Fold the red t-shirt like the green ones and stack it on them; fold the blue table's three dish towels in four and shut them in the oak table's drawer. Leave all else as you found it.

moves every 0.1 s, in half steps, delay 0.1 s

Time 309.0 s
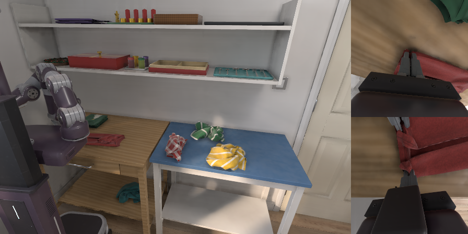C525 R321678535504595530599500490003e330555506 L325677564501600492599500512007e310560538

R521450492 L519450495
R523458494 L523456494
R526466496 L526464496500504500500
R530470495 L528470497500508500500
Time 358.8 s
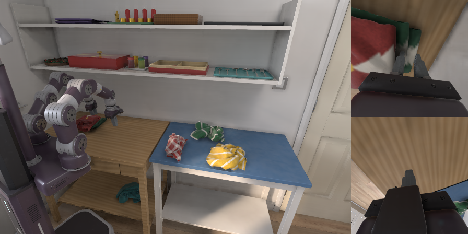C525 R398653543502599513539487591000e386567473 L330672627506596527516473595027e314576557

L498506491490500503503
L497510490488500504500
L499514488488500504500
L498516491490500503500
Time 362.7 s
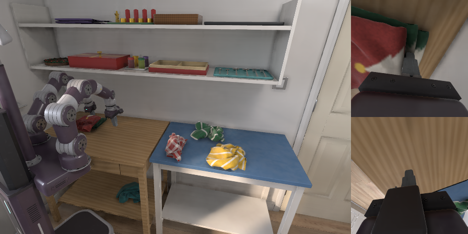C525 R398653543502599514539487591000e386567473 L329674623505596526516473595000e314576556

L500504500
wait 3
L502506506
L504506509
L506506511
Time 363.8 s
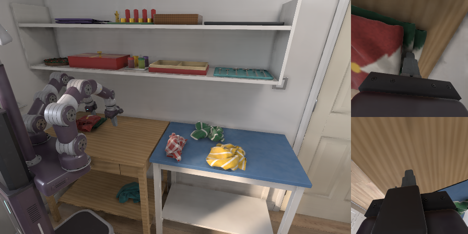C525 R398653543502599514539487591000e386567473 L330674626505596526516473595000e315577557

L507506512
L507506512
L506506511
hold
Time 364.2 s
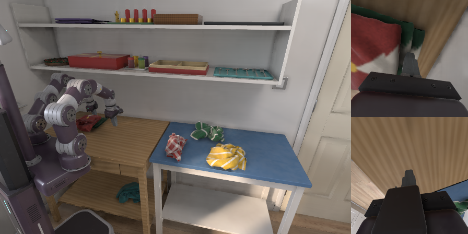C525 R398653543502599514539486591000e386567473 L331674628505596526516473595000e315579558

hold
hold
hold
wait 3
L502490499508492494500
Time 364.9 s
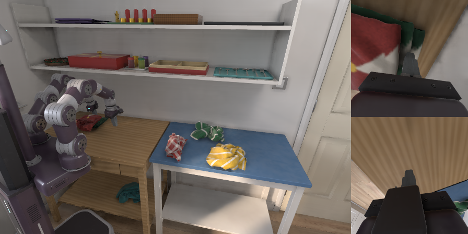C525 R398653543502599514539487591000e386567473 L331674629505596526516473595000e315579559

L501474494514484489500
L498464491518480487500
L499462488518480487500
L500468490518480487500
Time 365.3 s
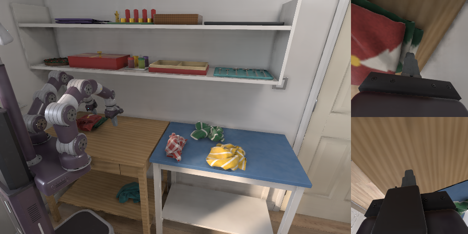C525 R398653544502599513539487591000e386567473 L331669628509593537502463593000e314574555

L500478490516480488514
L500484490508476487509
L499488488499470486512
L499492488495468486500
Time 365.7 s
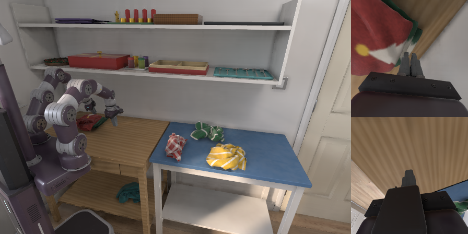C525 R398653543502599513539487591000e386567473 L331665626510588546482456588010e313568550

L499494486494468485508
L499492486495468484500
L496492485495468484507
L498494484496468485500
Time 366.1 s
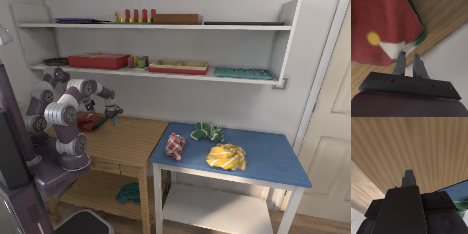C525 R398653543502599513539487591000e386567473 L330663624510589545456463582030e313566548

L499494486495468486508
L499494486494468485500
L499494486495468484507
L499496486495468484500
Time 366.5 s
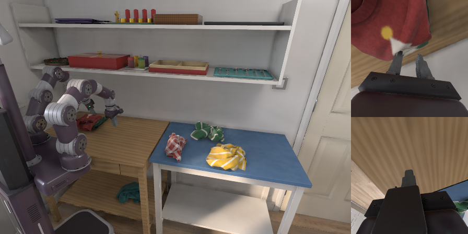C525 R398653543502599513539487591000e386567473 L330663621509589544434473570044e313565546

L499496486496468485508
L498496487496468485500
L499498488494468485500
L498500491490472490500
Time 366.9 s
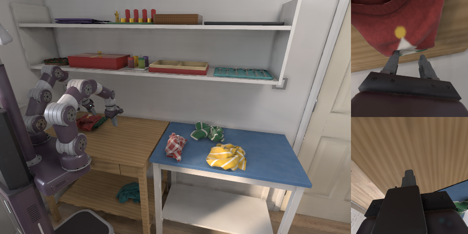C525 R398653543502599513539487591000e386567473 L330662618509590543416483552052e313563545

L498502491486476495500
L500504493484476495500
L498508491482476496500
L498512491482476496500
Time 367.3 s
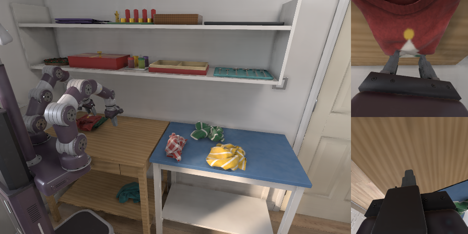C525 R398653543502599513539487591000e386567473 L329663617506594535407493536052e313564546

L500514493483476498500
L501514494485476496500
L500514493485478496500
L498508494490486497500
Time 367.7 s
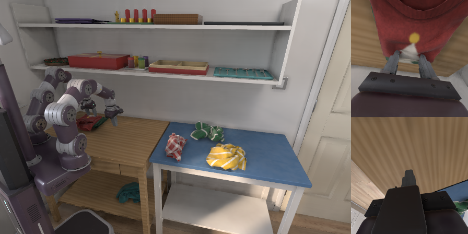C525 R398653543502599513539487591000e386567473 L329667616504597523402499519052e314568549

L500502497
hold
L500498497500500500500
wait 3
L500504497
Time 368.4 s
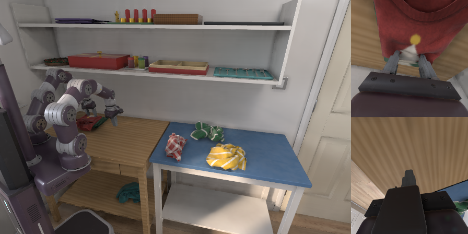C525 R398653543502599513539487591000e386567473 L329668616504598520401501515052e314569551

L500508497
L500510497
L502510499
L500512497
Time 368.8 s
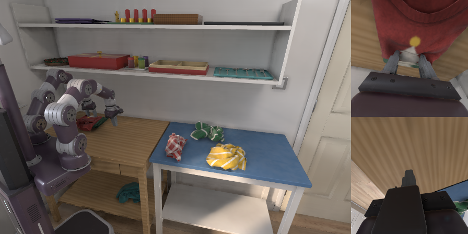C525 R398653543502599513539487591000e386567473 L329670616504598521401501515052e315570551

L500512497
hold
hold
hold
hold
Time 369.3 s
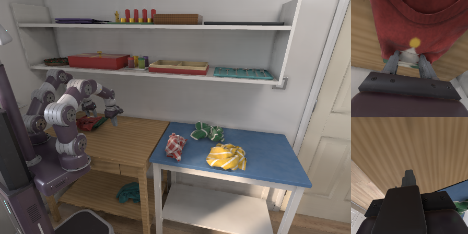C525 R398653543502599514539487591000e386567473 L329670616504598521401501515052e315571552

L499510498498500501494
hold
hold
L499508498501500502500
L498508497501500502494
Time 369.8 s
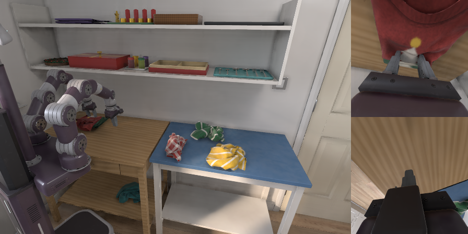C525 R398653543502599514539487591000e386567473 L330670616504598520401501515047e315571552

hold
L498508497500500500493
hold
L496506498500500503494
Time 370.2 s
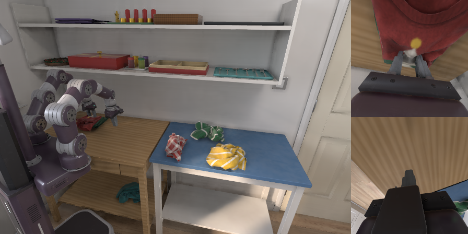C525 R398653543502599514539487591000e386567473 L330670616504598521401501515035e315571552

hold
L498506497500500500493
L496506498500500500500
L496506498500500503493
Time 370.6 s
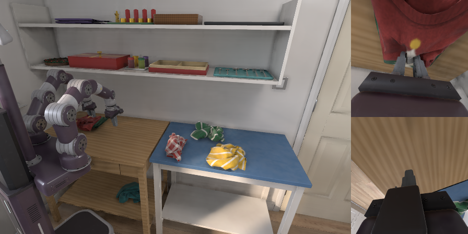C525 R398653543502599514539487591000e386567473 L330670616504598521401501515024e315571552

hold
L499504498500500500494
hold
L498504497500500500495
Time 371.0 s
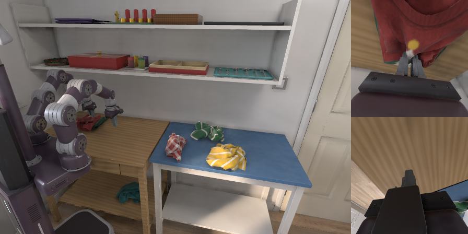C525 R398653543502599514539487591000e386567473 L330670616504598521401501515013e315571552

hold
hold
L499504498501500502495
L499504498501500502495
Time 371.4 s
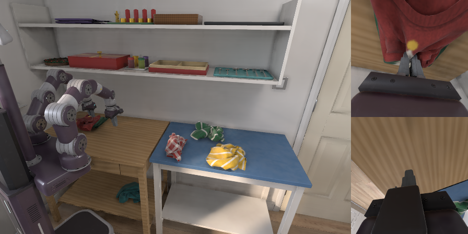C525 R398653543502599513539487591000e386567473 L330670616504598521401501515009e315571552

hold
L498504497498500501500
hold
hold
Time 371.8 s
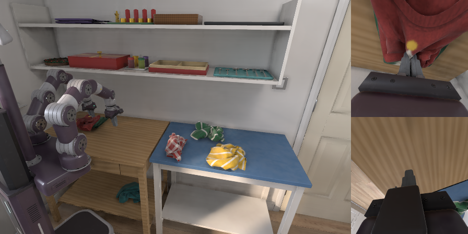C525 R398653543502599514539487591000e386567473 L330670616504598521401500515007e315571552

L497498500504500499500
L498492501509500498500
L500490503509500498500
L501490504509502498500
